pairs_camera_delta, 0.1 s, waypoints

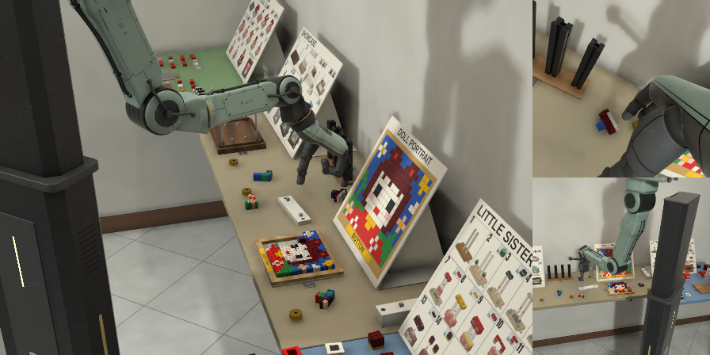R 144 4 2032, -8 90 43, 100 6 6, 62, tips 20 -1 150, 19 109 150, 8 53 90, -13 48 80. Base. Camera 940, -5 -90 -43

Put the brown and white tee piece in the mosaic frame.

position x=+11 y=+3 z=+3 rotation rx=+0.1 ry=+7.3 rz=+0.8 grip=-4 thumb thumb_x=+0 thumb_y=+2 thumb_z=-1 index index_x=+0 index_y=-6 index_z=+0 middle middle_x=+0 middle_y=+0 middle_z=+0 ring ring_x=+0 ring_y=+0 ring_z=-1 | base forward=+0 left=+0 turn_left=-0.1
